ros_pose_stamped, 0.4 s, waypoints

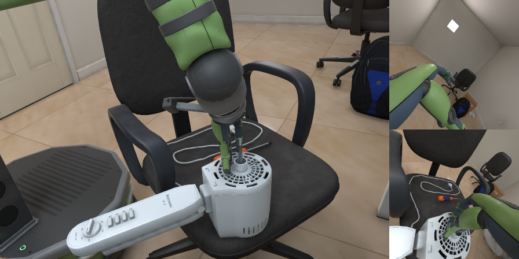R 30 -758 596, -1 -8 -100, 96 28 -3, 35, tips 24 26 147, 23 59 144, 6 95 143. L 532 -87 1014, 38 -88 -27, -92 -36 -12, 118, tips 15 27 141, 23 -110 144, 6 -110 144. Camera -432 -980 987, 72 47 -52, 50 -86 -10
right_pose: {position: {x: 0.0296, y: -0.7576, z: 0.5961}, orientation: {x: 0.598, y: 0.800, z: -0.033, w: 0.021}}
right_gripper: {position: 0.0355}
right_thumb: {thumb_x: 0.0236, thumb_y: 0.0264, thumb_z: 0.1467}
right_index: {index_x: 0.0233, index_y: 0.0591, index_z: 0.1438}
right_middle: {middle_x: 0.0060, middle_y: 0.0947, middle_z: 0.1434}
left_pose: {position: {x: 0.5323, y: -0.0866, z: 1.0143}, orientation: {x: 0.638, y: -0.478, z: 0.524, w: 0.300}}
left_gripper: {position: 0.1181}
left_thumb: {thumb_x: 0.0151, thumb_y: 0.0275, thumb_z: 0.1409}
left_index: {index_x: 0.0232, index_y: -0.1102, index_z: 0.1438}
left_middle: {middle_x: 0.0061, middle_y: -0.1103, middle_z: 0.1437}

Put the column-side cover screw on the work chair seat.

right_pose: {position: {x: 0.0331, y: -0.7556, z: 0.5961}, orientation: {x: 0.599, y: 0.800, z: -0.032, w: 0.022}}
right_gripper: {position: 0.0327}
right_thumb: {thumb_x: 0.0230, thumb_y: 0.0284, thumb_z: 0.1467}
right_index: {index_x: 0.0233, index_y: 0.0592, index_z: 0.1437}
right_middle: {middle_x: 0.0059, middle_y: 0.0945, middle_z: 0.1437}
left_pose: {position: {x: 0.5328, y: -0.0863, z: 1.0140}, orientation: {x: 0.638, y: -0.477, z: 0.525, w: 0.300}}
